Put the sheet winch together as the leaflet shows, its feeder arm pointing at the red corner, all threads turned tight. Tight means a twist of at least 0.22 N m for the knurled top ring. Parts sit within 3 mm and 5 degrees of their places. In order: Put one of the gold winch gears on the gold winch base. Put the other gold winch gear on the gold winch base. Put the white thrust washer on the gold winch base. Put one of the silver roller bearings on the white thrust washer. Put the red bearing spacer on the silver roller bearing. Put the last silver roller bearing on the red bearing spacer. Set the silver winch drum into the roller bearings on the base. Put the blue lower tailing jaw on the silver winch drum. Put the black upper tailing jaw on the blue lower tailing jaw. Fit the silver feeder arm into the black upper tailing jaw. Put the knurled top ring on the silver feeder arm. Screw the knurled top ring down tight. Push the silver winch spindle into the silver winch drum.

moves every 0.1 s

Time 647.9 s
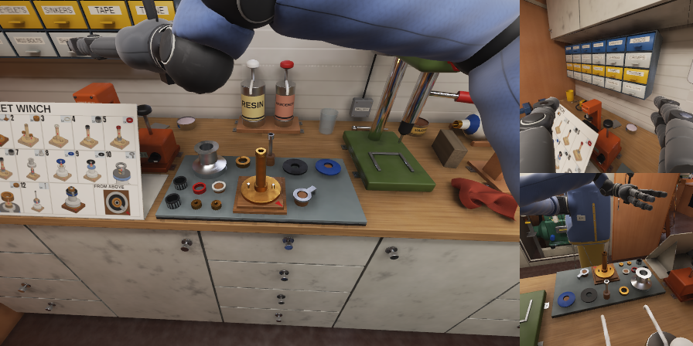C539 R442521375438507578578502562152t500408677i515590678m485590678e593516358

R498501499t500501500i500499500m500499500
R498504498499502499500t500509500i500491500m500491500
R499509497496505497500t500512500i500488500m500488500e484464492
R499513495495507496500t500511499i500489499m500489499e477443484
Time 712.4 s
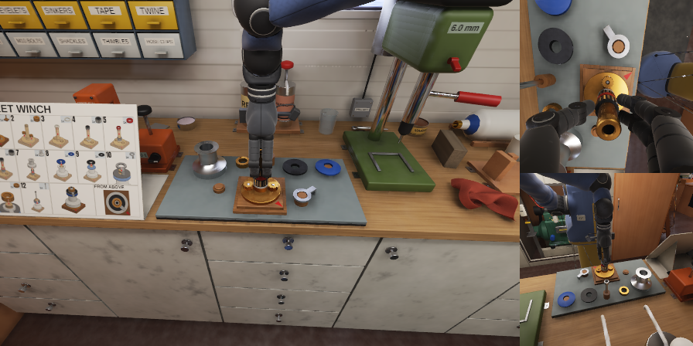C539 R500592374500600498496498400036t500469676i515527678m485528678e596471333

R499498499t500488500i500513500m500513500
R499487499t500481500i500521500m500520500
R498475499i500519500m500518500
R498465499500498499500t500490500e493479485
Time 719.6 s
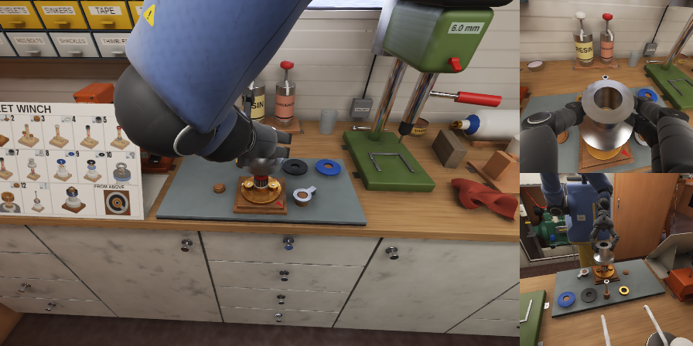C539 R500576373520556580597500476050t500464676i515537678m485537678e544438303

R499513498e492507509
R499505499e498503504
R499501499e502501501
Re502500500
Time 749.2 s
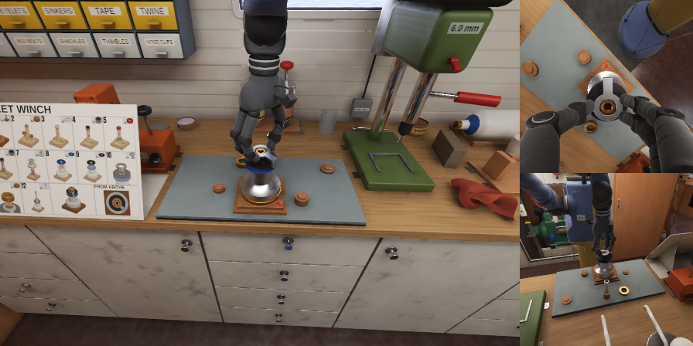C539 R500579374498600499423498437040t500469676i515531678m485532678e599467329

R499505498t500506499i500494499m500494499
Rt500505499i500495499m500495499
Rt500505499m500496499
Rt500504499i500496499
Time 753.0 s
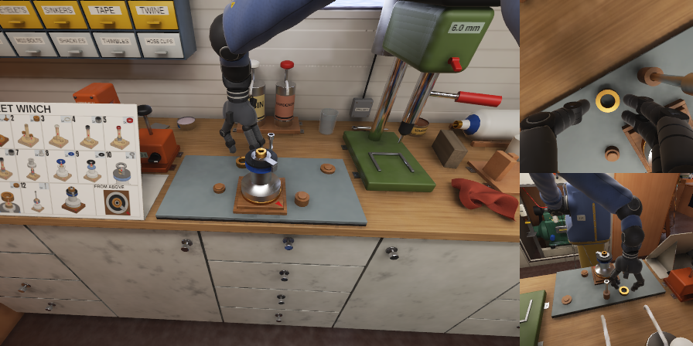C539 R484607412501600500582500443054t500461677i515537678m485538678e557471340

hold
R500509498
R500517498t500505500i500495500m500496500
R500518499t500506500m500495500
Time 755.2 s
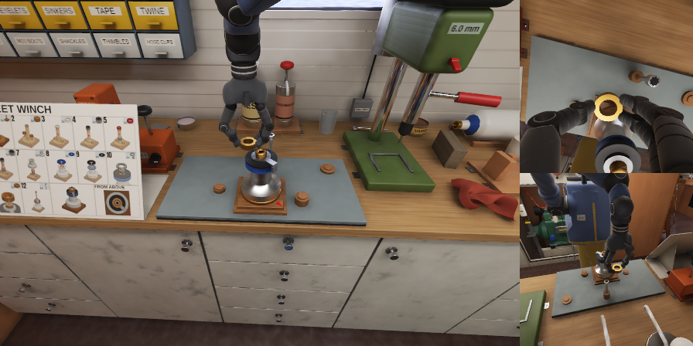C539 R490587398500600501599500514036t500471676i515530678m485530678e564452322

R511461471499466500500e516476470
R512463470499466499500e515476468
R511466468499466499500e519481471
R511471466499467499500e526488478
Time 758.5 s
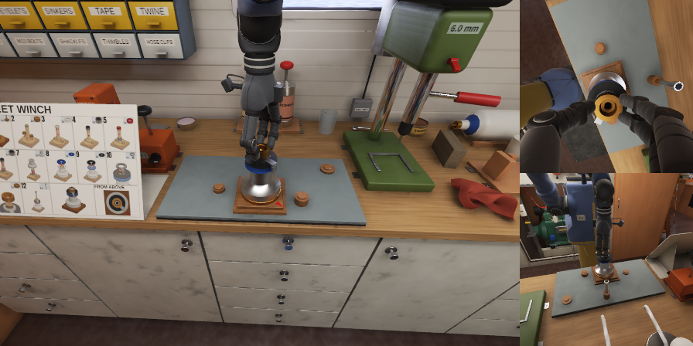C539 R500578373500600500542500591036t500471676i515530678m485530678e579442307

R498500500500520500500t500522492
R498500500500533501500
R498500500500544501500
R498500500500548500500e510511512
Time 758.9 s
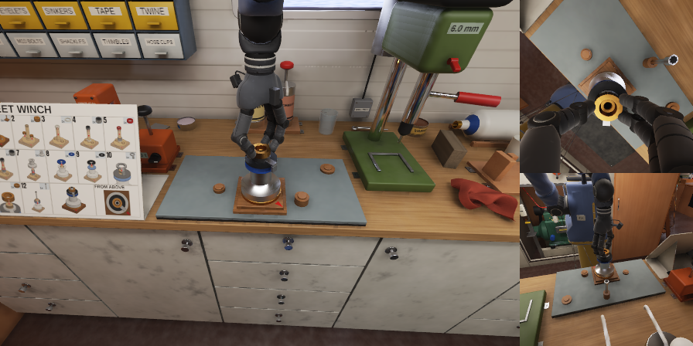C539 R499578374500600500573500569036t500471676i515530678m485530678e584446312

R498500500500548500500
R498500500500548500500
R498500500500548500500e509513512
R498500499500548500500
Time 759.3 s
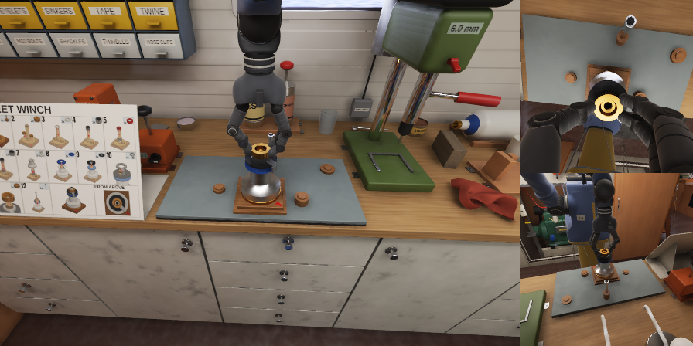C539 R499578374500600500600500492036t500471676i515530678m485530678e588451316

R498500499500548500500e509512511
R498500499500547500500
R498500499500547500500e508513511
R499500499500548501500
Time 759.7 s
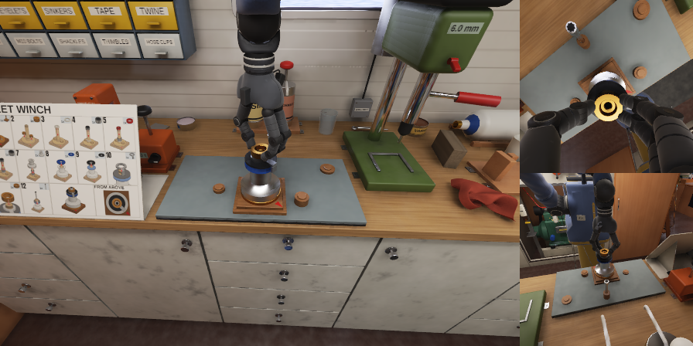C539 R499578374500600500568500427036t500471676i515530678m485530678e591456321

R499500498500548501500e509513510
R499500498500548500500
R498500498500548500500
R498500499500548500500e505512509
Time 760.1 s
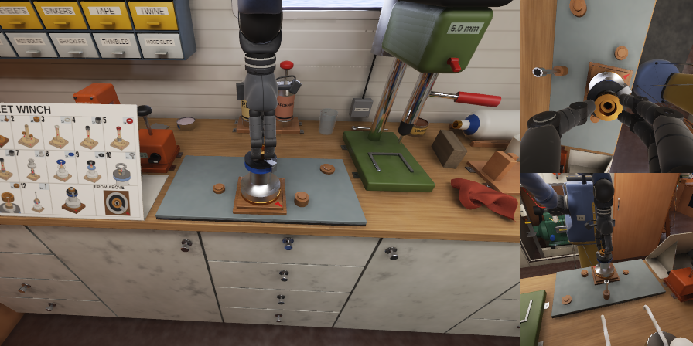C539 R500578374500600500501500400036t500471676i515529678m485530678e596463326

R498500499500548500500
R498500498500548500500e505511508
R498500499500547500500
R498500499500547500500
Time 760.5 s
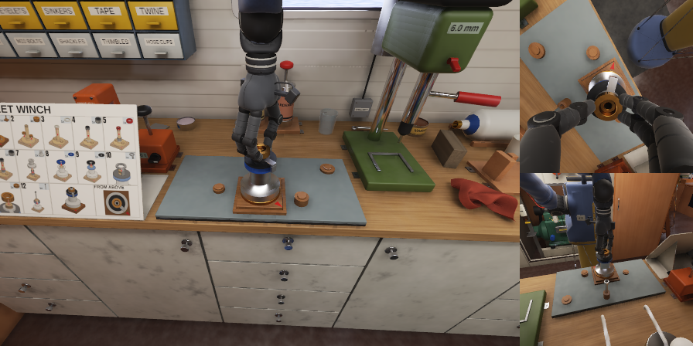C539 R500578374500600500440500420036t500471676i515529678m485530678e598467329

R498500498501548500500e504511507
R498500498500548500500
R498500499500548500500e503510507
R498500499500548500500
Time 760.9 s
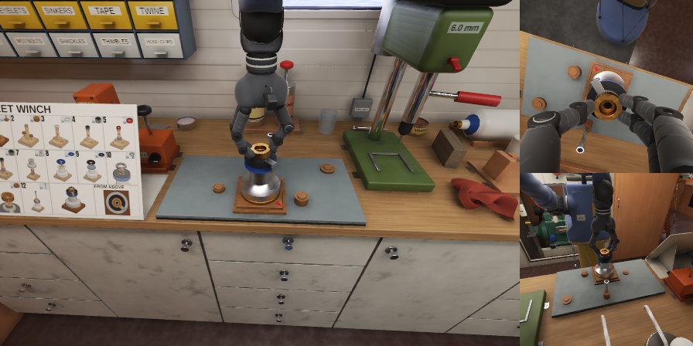C539 R500578374500600500400500490036t500470676i515529678m485529678e600472332

R498500499500548500500e503510507
R498500499500548500500
R498500499500546500500e502509506
R498500499500543500500e500501501
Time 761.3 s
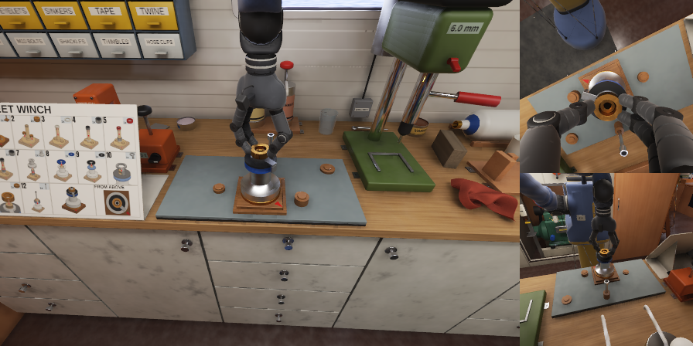C539 R500578373500600500415500552036t500470676i515529678m485529678e601477336

R498500499501539500500e495483489
R498500499501534500500e490469480
R498500500500525500500e490473481
R498500500500512501500
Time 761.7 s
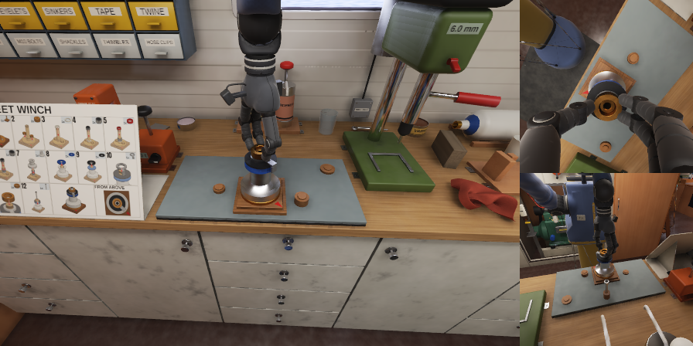C539 R500578373501600500456500590036t500470676i515529678m485529678e597467329

hold
hold
R498499500t500519494i500486496m500487496
R499498500500498500500t500507498i500495499m500495499
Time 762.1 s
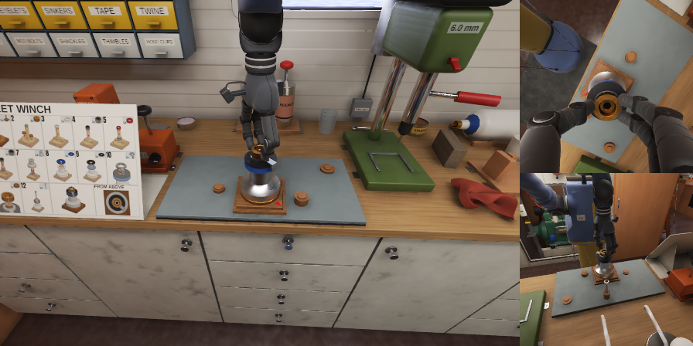C539 R500578373500600500461500592037t500470677i515529678m485529678e598467329

R499498500500490500500t500499500i500501500m500501500e497493496
R499498500501480500500t500498500i500502500m500502500
R499498499501467500500t500498500i500503500m500503500
R500500499500457499500t500498500i500504500m500504500e495490492
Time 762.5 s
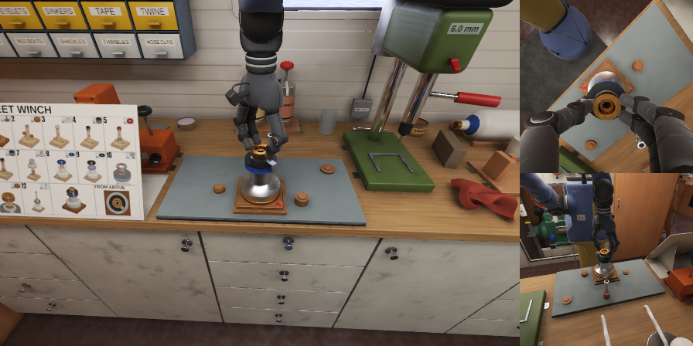C539 R500577374500600500429500571043t500466677i515532678m485532678e597464327

R499501500500454499500t500496499i500505500m500505500
R498500500500453500500i500504500m500503500e494488491
R499500500500453500500t500498500i500502500m500502500
R499500499500453500500e493488491
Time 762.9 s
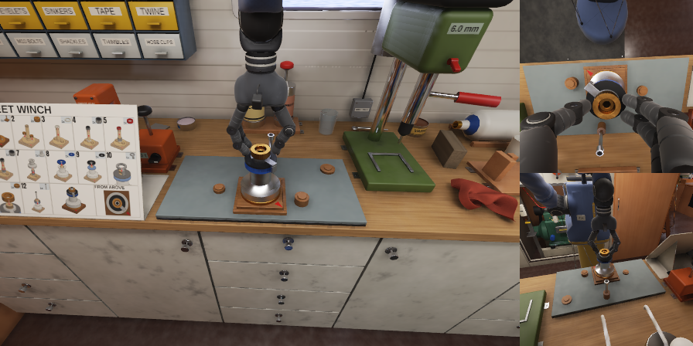C539 R500577374500600500400500506050t500463676i515536678m485536678e594459323

R499501500500453500500
R499500500501453500500e492488490
R498501499500453500500
R498500499500452499500e489488490
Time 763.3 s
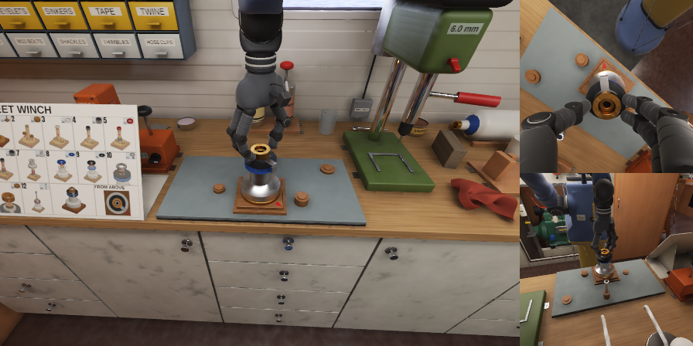C539 R500577374500600500416500445050t500463677i515536678m485536678e590454319

R498500500501451500500
R498500499500451500500e489487488
R499501499500451500500
R498501499500451500500e488488489
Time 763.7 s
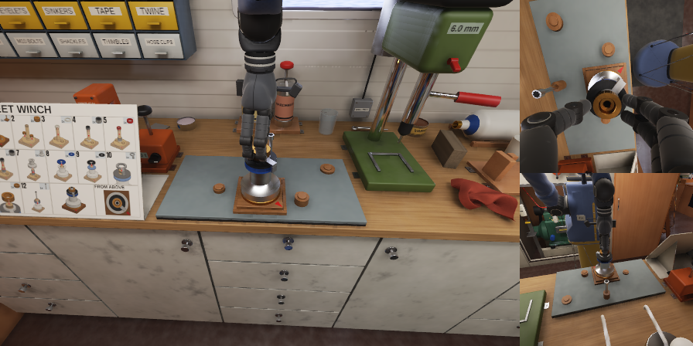C539 R500577374500600500486500401050t500463677i515536678m485536678e586448314

R499501499500451500500
R498500499501451500500
R498500499501451500500e485488487
R498500499500451500500
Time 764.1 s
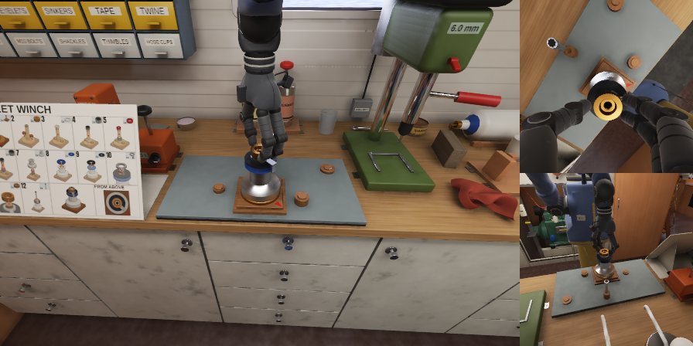C539 R499577374500600500559500419050t500463677i515536678m485536678e579443308

R498500498500451500500
R499500499500451500500e484489487
R499500499501451500500
R498500498501451500500
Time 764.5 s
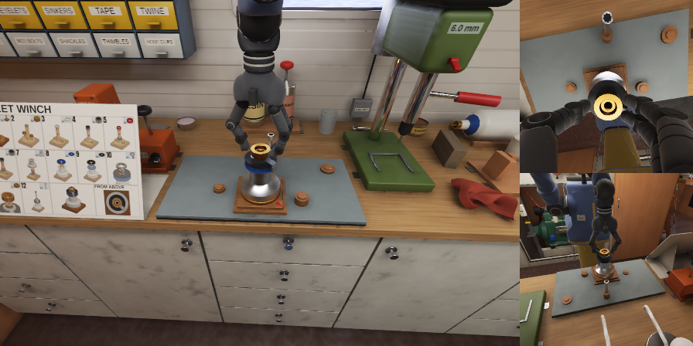C539 R499577374500600500598500482050t500463677i515536678m485536678e573437302

R499500498500451500500e483490488
R500501498500451500500
R499501498500451500500
R499500498500451500500e481492487
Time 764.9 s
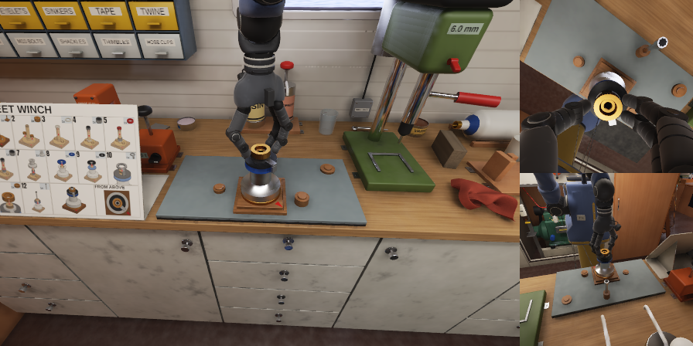C539 R499577374500600500588500547050t500463677i515536678m485536678e566434297

R500500499500451499500
R500500499500454499500t500505500i500495500m500495500e488496493
R499501499500461500500e509504506
R500501499500473500500t500505500i500495500m500495500e519507512
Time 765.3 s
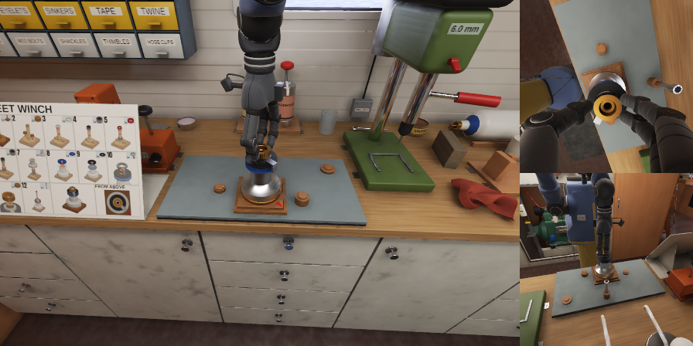C539 R500577374500600500534500594043t500467677i515532678m485533678e562432294

R500501499500487500500t500505500i500495500m500501500
Rt500502500i500499500m500499500
Rt500512496i500493498m500492498
Rt500520493i500486496m500485496
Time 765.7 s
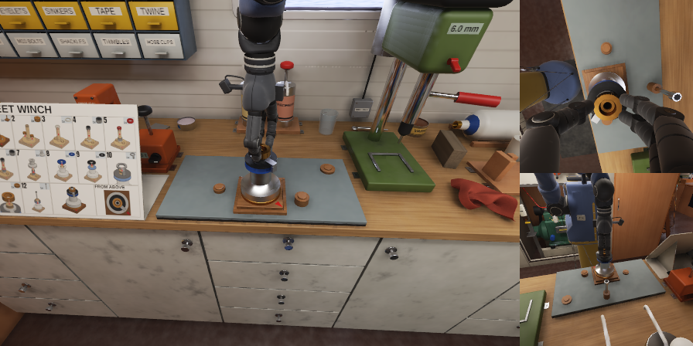C539 R500577373500600500527500596039t500469676i515531678m485531678e564433296

Rt500523491i500481494m500482495
hold
R499500500500504500500t500523492m500482495e508504506
R499500500500512500500i500482495e522511516
R499500500500523500500e533519525
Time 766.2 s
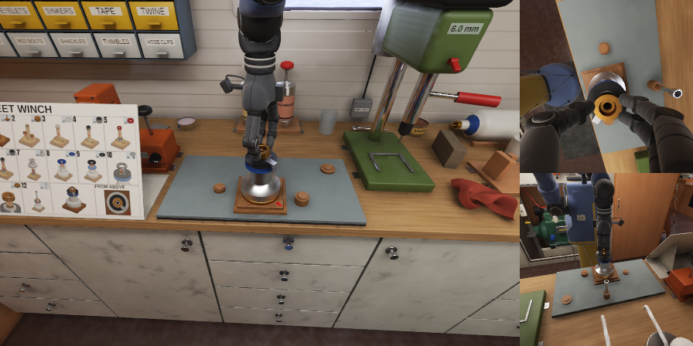C539 R500577374500600500535500594038t500470676i515530678m485530678e569435299

R499500500500537500500
R499500500500546500500
R499500499500549500500
R499500499500549500500
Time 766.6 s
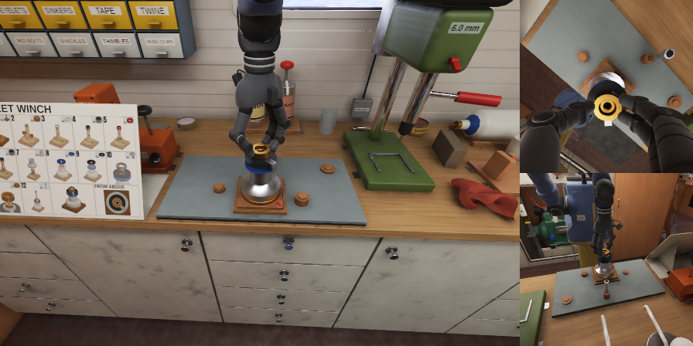C539 R499577374500600500579500561038t500469676i515529678m485530678e579442307

R499500499500548500500
R499500499500549500500
R499500499500549500500e512511512
R499500499500548500500
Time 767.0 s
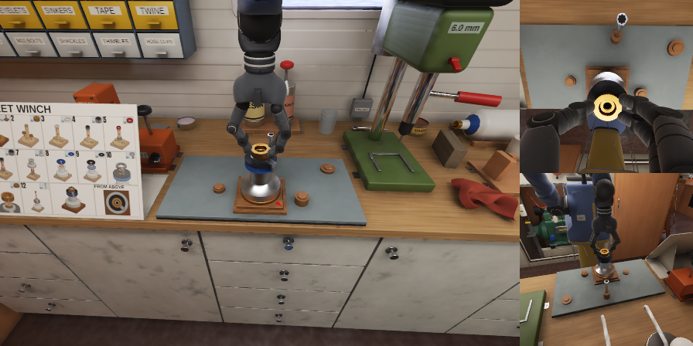C539 R499577374500600500598500481038t500469676i515529678m485530678e585447313

R499500499500548500500
R500500499500549500500e511512511
R500500498500549500500
R499500498500548500500e509512510
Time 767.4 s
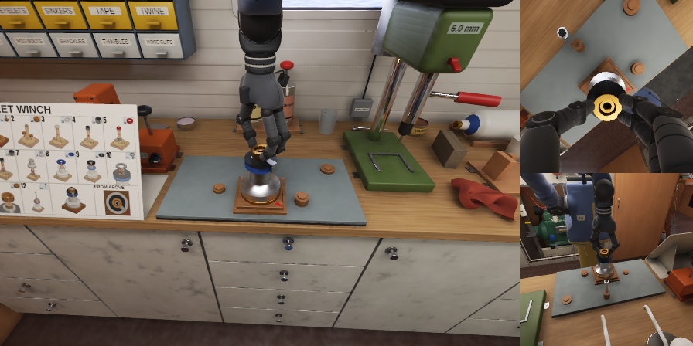C539 R500578374500600500559500419038t500469676i515529678m485530678e590453318

R499500498500548500500
R499500498500548500500
R499500498500548500500e508511510
R499500498500548500500
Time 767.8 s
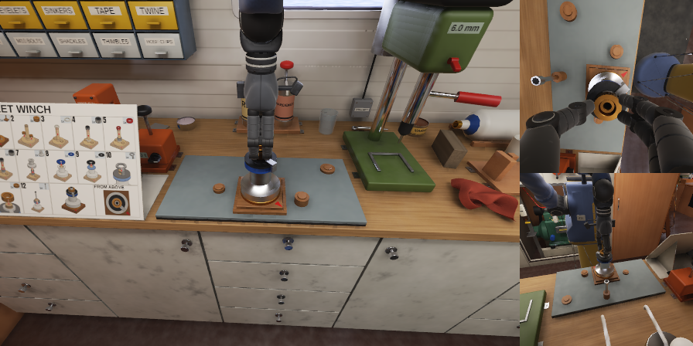C539 R500578374500600500489500401038t500469676i515529678m485530678e594459323

R498500498500547500500e505510508
R498500498500545500500e501504502
R498500498500544500500
R498500498500545500500e504508507
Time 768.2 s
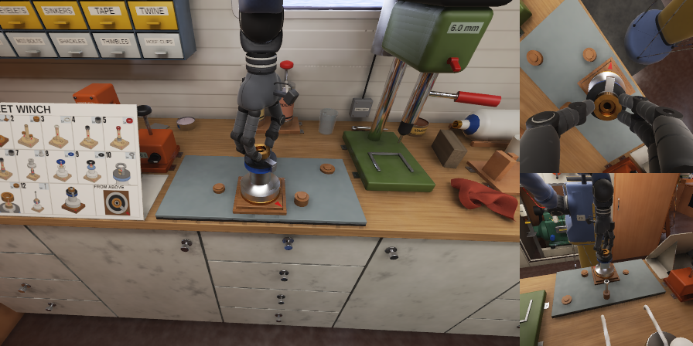C539 R500577374500600500433500426038t500469676i515529678m485530678e596462325

R498500498500547500500
R498500498500547500500
R498500499500546500500e504511507
R498500499500546500500
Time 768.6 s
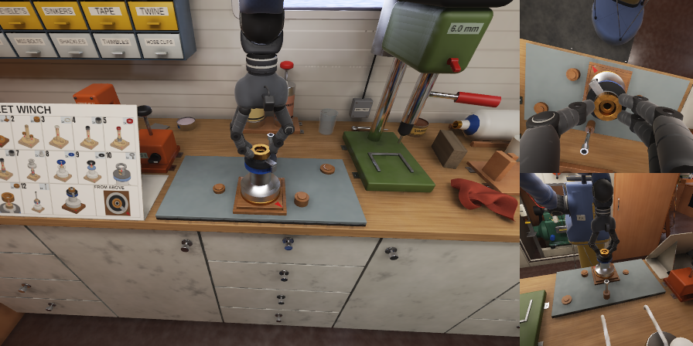C539 R500578373500600500400500497038t500469676i515529678m485530678e598467329

R498500499500546500500e503510507
R498500499500546500500
R498500499500547500500
R498500499500543500500e499501501
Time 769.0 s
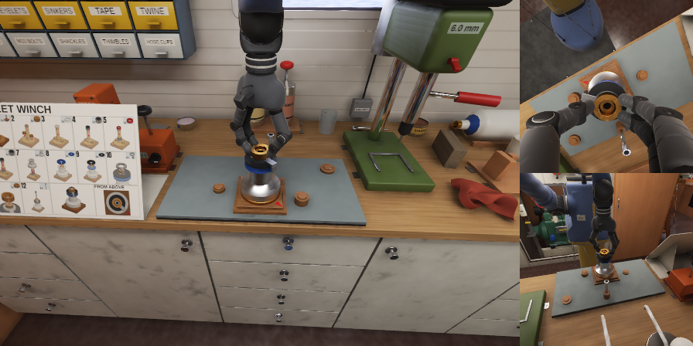C539 R500578373500600500423500564038t500469676i515529678m485530678e600472332

R498500499500536500500e495489493
R498499499500526500500
R499500499500512500500
hold
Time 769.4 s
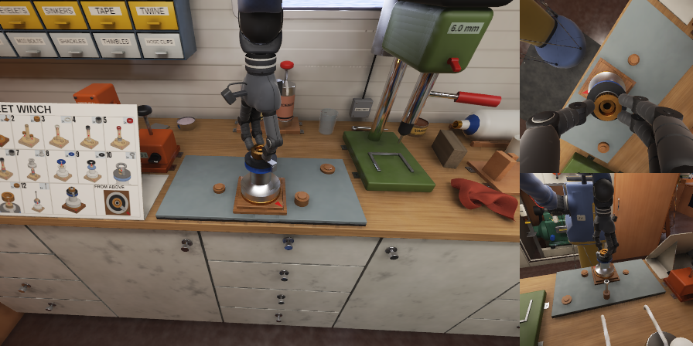C539 R500578373500600500453500588038t500469676i515529678m485530678e599470331

hold
R499499499t500519494i500486496m500486497
R499498499500499500500t500507498i500495499m500495499
R499498500500491500500t500499500i500501500m500501500
R499499500500480500500t500498500i500502500m500502500e496492495
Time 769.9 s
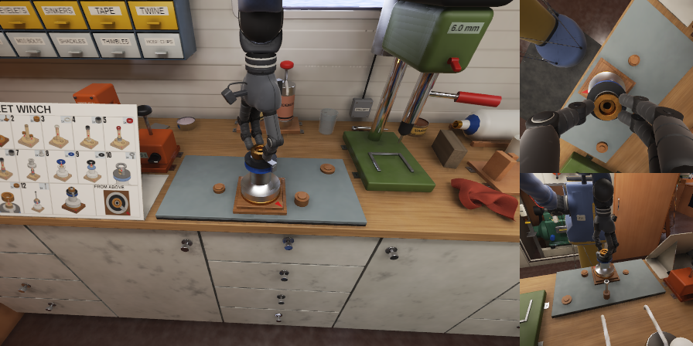C539 R500577373500600500448500585040t500468677i515530678m485531678e599470331

R499499499500467499500t500498500i500503500m500503500
R499499499500457499500t500497500i500504500m500504500
R499501500500452500500t500496500i500504500e496489492
R500501500500451500500
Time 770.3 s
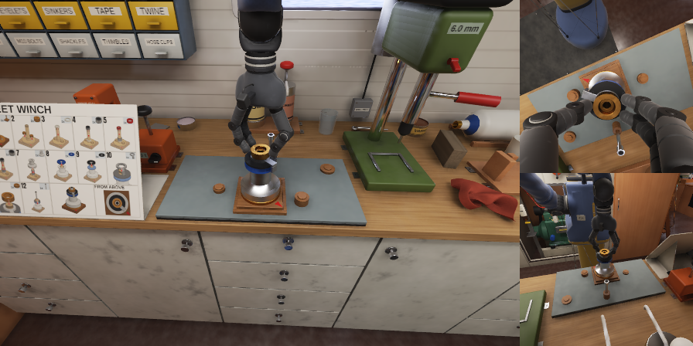C539 R500577373500600500413500549046t500465677i515534678m485534678e597465327

R499500499500452500500m500502500e495489491
R499500499500452500500m500501500
R499501499500452500500e493488491
R499500500500452500500
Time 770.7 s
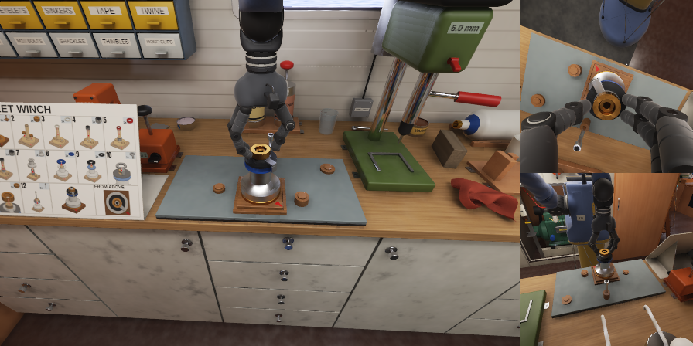C539 R500577374500600500403500476050t500463677i515536678m485536678e594459323

R499500500501452500500
R498501499501452500500e491488490
R498501499500451499500
R498500499500451499500
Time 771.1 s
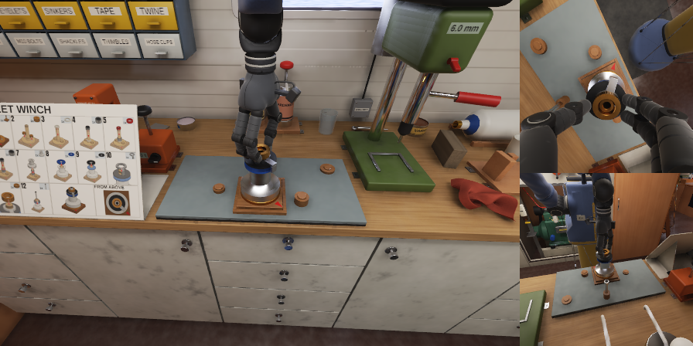C539 R500577374500600500445500416050t500463677i515536678m485536678e590454319

R498500500500452500500e492488489
R499501499500452500500
R498500499500452500500e490488489
R498500499500452500500
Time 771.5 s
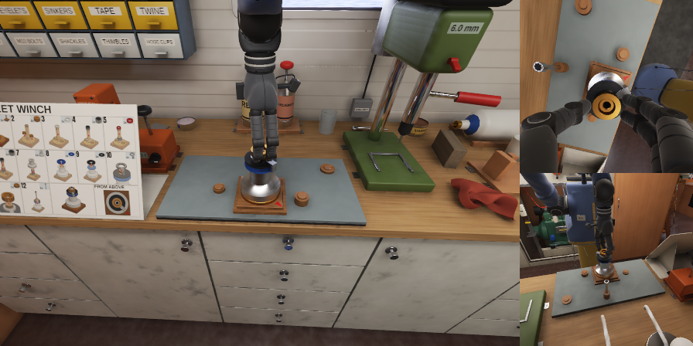C539 R500577374500600500517500402050t500463677i515536678m485536678e586449314

R498500499500452500500e489488488
R499501499500452500500
R499500499501452500500e488488488
R498500499500452500500
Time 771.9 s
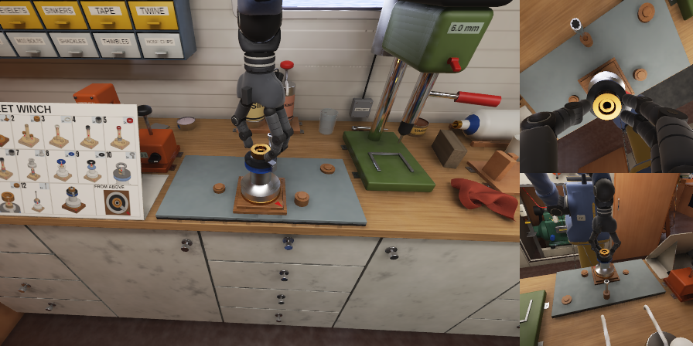C539 R500577374500600500585500447050t500463677i515536678m485536678e580443309

R498500498500452500500e487489488
R498501499500452500500
R499500499500452500500
R499500499500452500500e485490487
